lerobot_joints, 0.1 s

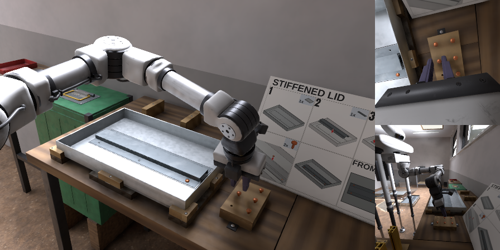R joints -21 96 98 109 107 84 -103, 716 -242 67, 34 7 -94, 22 -97 1, 21. Torso joints 641. Base. Camera 188 -538 540, 65 60 -47, 70 -72 5
{"j1.pos": -21.0, "j2.pos": 96.0, "j3.pos": 97.9, "j4.pos": 108.8, "j5.pos": 107.0, "j6.pos": 84.3, "j7.pos": -102.8, "grip.pos": 19, "t1.pos": 640.5, "forward.pos": 0.0, "left.pos": 0.0, "turn_left.pos": 0.0}

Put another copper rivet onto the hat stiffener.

{"j1.pos": -20.3, "j2.pos": 95.0, "j3.pos": 99.2, "j4.pos": 108.3, "j5.pos": 108.5, "j6.pos": 83.4, "j7.pos": -103.4, "grip.pos": 19, "t1.pos": 640.6, "forward.pos": -0.1, "left.pos": 0.1, "turn_left.pos": 0.0}
